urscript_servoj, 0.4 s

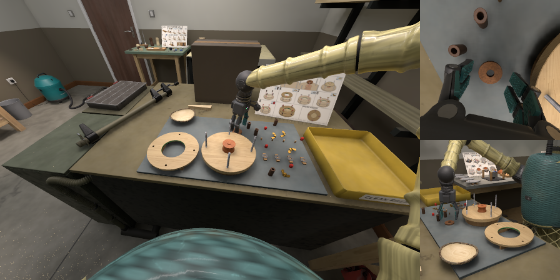R joints 127 24 49 101 -59 -64 -3, 744 -59 59, 1 1 -100, -86 51 0, 72. Torso joints 463. Camera 132 10 516, 72 10 -69, 13 -99 0
servoj([2.2094, 0.4266, 0.8578, 1.7564, -1.0263, -1.1141, -0.0476])
rq_move(91)
set_torso([0.463])

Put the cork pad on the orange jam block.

servoj([2.1889, 0.4170, 0.8352, 1.7670, -1.0454, -1.0738, -0.0353])
